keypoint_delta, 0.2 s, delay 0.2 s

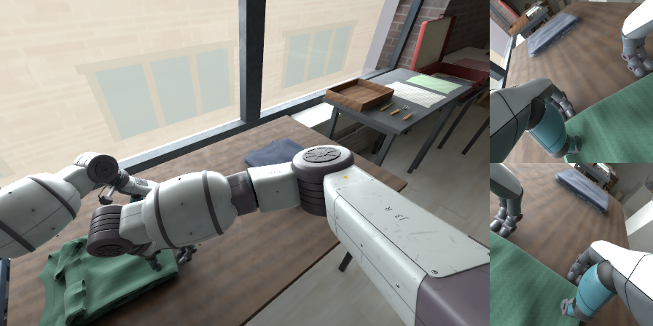R -218 648 329, -14 99 -10, 82 17 54, 42, tips 21 27 153, 30 89 155, 6 90 154. L -325 646 493, -14 99 -9, -82 -17 -55, 41, tips 21 -27 153, 30 -89 155, 6 -89 154. Base. Head -5 40. Camera 1475, 0 64 77, 100 0 0

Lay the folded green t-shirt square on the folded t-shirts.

R499503500496500498504501503t500500500i500500499m500500500 L499505499496500497504501502t500500500i500500500m500499500 B500500500
